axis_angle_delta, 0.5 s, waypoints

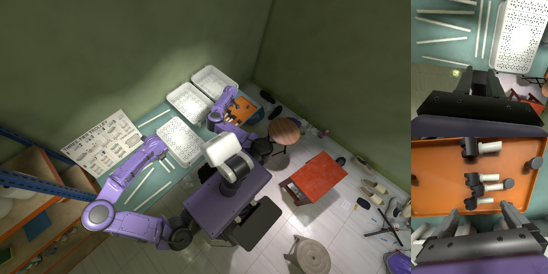R 497 -510 75, 0 0 -100, -14 99 0, 94. L 441 101 304, 16 0 -99, -4 -100 -1, 33. Base. Camera 1 140 1259, 34 -28 -90, -68 -74 -2

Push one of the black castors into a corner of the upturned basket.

right position: -0.1 -0.2 -5.3; rotation: -0.12 -0.08 -0.99 0.4
left position: 0.0 0.0 0.0
base: 0.0 0.0 0.0
